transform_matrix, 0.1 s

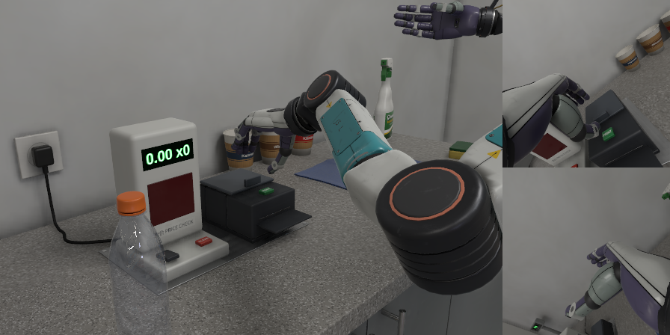R 535 -159 1323, 39 91 15, 92 -38 -7, 93, tips 15 -10 122, 21 103 119, 4 105 123, -13 105 119, -28 101 98. L 602 264 1062, 43 0 -90, -90 0 -43, 50, tips 15 -16 122, 21 -80 123, 4 -81 123, -12 -81 120, -28 -81 106. Camera -5 857 1317, 69 -65 -31, -69 -73 -2
right matrix: 0.006 0.921 0.390 0.535 -0.160 -0.384 0.909 -0.159 0.987 -0.068 0.145 1.323; gripper: 0.093; thumb: 0.015 -0.010 0.122; index: 0.021 0.103 0.119; middle: 0.004 0.105 0.123; ring: -0.013 0.105 0.119; little: -0.028 0.101 0.098
left matrix: 0.000 -0.903 0.429 0.602 -1.000 0.000 0.001 0.264 -0.001 -0.429 -0.903 1.062; gripper: 0.050; thumb: 0.015 -0.016 0.122; index: 0.021 -0.080 0.123; middle: 0.004 -0.081 0.123; ring: -0.012 -0.081 0.120; little: -0.028 -0.081 0.106

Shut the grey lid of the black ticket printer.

left matrix: -0.009 -0.898 0.440 0.577 -1.000 0.010 -0.001 0.264 -0.004 -0.440 -0.898 1.098; gripper: 0.070; thumb: 0.015 -0.003 0.122; index: 0.021 -0.091 0.122; middle: 0.004 -0.092 0.123; ring: -0.012 -0.092 0.120; little: -0.028 -0.092 0.103
